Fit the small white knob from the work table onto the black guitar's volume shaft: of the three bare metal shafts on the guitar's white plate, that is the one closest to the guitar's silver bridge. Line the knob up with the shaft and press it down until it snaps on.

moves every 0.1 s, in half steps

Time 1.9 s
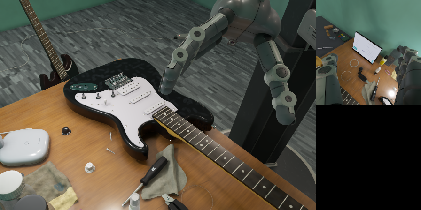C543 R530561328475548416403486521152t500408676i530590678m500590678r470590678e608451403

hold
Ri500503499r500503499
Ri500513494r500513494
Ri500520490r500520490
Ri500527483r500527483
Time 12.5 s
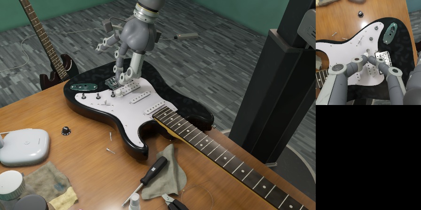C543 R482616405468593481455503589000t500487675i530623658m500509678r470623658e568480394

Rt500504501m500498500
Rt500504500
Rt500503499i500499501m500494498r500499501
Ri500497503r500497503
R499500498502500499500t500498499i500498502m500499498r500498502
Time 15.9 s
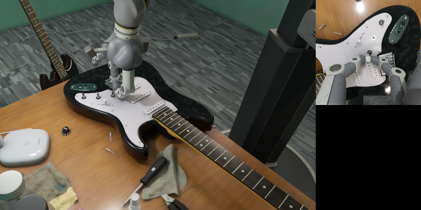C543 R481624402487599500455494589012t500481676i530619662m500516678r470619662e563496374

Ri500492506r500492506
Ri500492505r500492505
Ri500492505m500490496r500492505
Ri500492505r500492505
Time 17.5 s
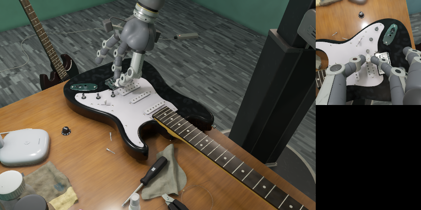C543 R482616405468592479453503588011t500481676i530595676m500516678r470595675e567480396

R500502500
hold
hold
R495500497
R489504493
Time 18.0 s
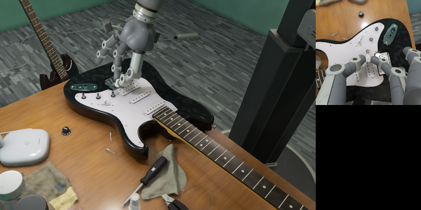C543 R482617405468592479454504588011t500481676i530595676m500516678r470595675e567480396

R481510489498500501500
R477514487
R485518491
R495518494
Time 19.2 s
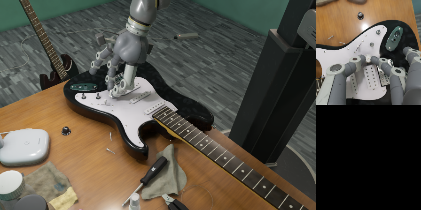C543 R478624402467592479454504588011t500481676i530595676m500516678r470595675e562486395

hold
Rt500503499m500495499
R501496502t500500499m500499500
R500492503t500498500m500501500
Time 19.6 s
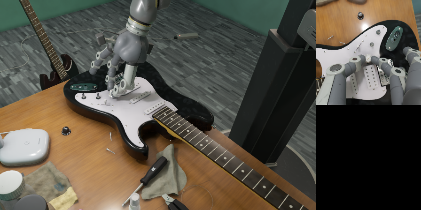C543 R478624402467592479454504588012t500481676i530595676m500516679r470595675e562486395

R498486507t500497500m500503499
R493480513t500496500m500504499
R489478521t500493500i500509496m500508500r500508496
R488484527t500488499i500516492m500512500r500515492
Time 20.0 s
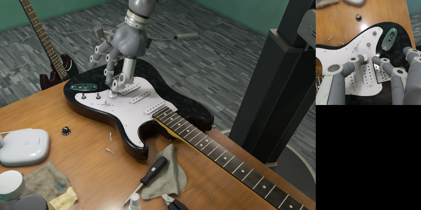C543 R476620405467592479454504588022t500476676i530597675m500521678r470597675e563485396

R488492527t500491500i500517490r500522487
R490502523i500516489r500516490
R491510517t500498500i500514490r500511492
R495514509r500508494
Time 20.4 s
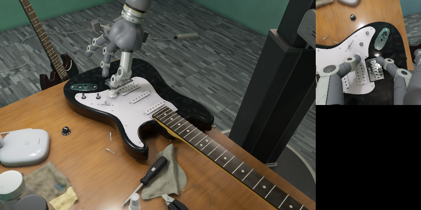C543 R474620410467592479453504588039t500468676i530618662m500530678r470618662e561487398

R500516503i500506495r500506495
R502514499
R502520499i500502498
R502524499r500504496
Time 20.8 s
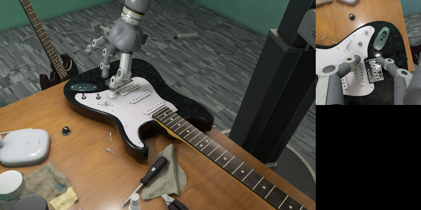C543 R474621411467592478454505588039t500468675i530624658m500530678r470621660e560488399

R502528499r500505496
R502532499
R502536499
Rt500498502r500501499
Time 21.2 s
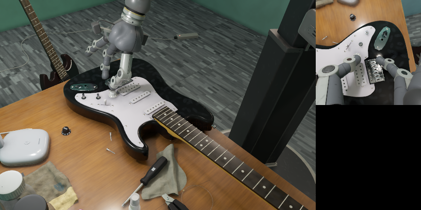C543 R474622410468591476454507588038t500469674i530624657m500530678r470625657e559488401

hold
Rt500497503
hold
hold
R502540499t500497504
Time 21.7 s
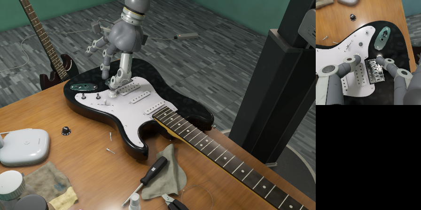C543 R474622411468591475454508588039t500468675i530624657m500530678r470625657e559489401

R502544499
R502548499t500496504
R500552497
hold
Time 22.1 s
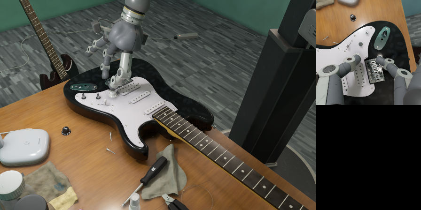C543 R474622411468591474454509588039t500468675i530624657m500530678r470625657e559489402

hold
R502548496t500496503
R502540496
R500530497
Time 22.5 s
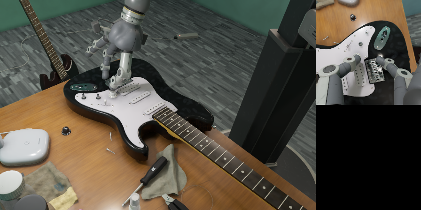C543 R474622411468591474454509588040t500468676i530624657m500530678r470625657e559489402

R500520497t500496503
R500512497
R500502497
R502494496
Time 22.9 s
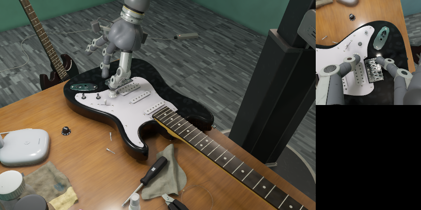C543 R474621411468592476454507588040t500467677i530624657m500530678r470625657e560488400

R502484496t500497501
R503470500t500500499
R507462505t500502498
R512456509t500503498
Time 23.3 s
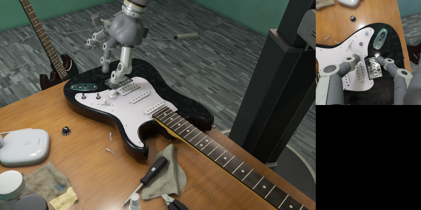C543 R474615411467592478454504589042t500465678i530624657m500530678r470625657e563484398

R521452511501500502500
R538448519501500504500t500501499
R547448524502500506500
R548456526501500504500
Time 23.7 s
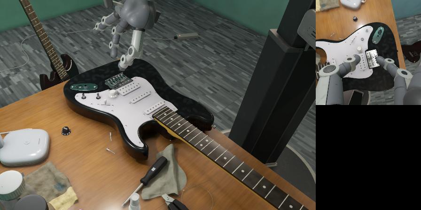C543 R482604415464591480454502589040t500467676i530624657m500530678r470625657e572473400

R544468521501500504500
R532480515
R519488508
R508496504
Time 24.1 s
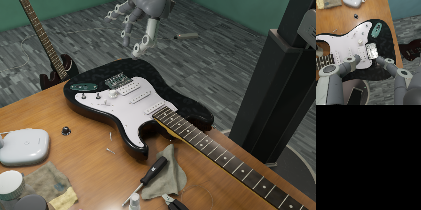C543 R489598419462590480454500589040t500467676i530624657m500530678r470625657e579467403

hold
R500500500
hold
hold
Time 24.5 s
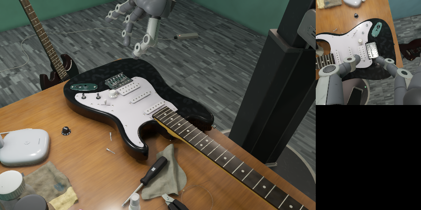C543 R489598419462590480454500589040t500467676i530624657m500530678r470625657e579467403

hold
hold
hold
hold
